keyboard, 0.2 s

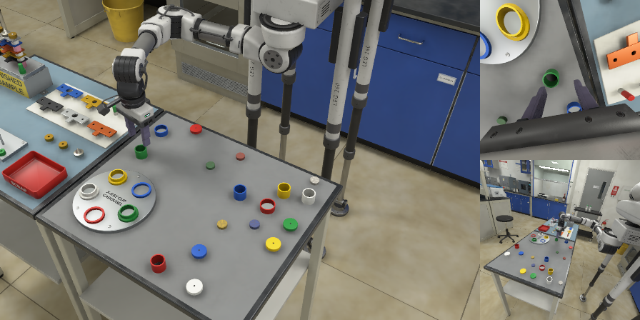R -288 917 1069, -1 100 -1, -74 0 67, 54. Base. Camera 972, 0 69 73, 100 0 0

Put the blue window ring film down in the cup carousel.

> d22 f1 w36
